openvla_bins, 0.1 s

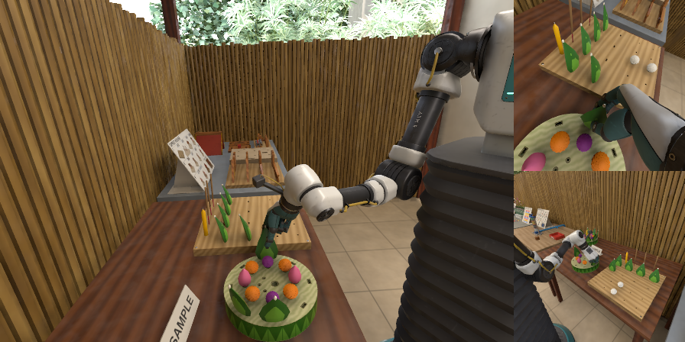R 29 201 712, -29 96 6, -9 -9 99, 9, tips 15 35 124, 24 59 125, 6 59 125, -10 43 56, -22 41 51. Base. Camera 493, -4 -94 -33

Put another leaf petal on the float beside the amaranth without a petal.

128 128 128 128 128 128 19 128 124 129 128 130 129 128 130 129 128 128 128 128 128 128 128 128 128
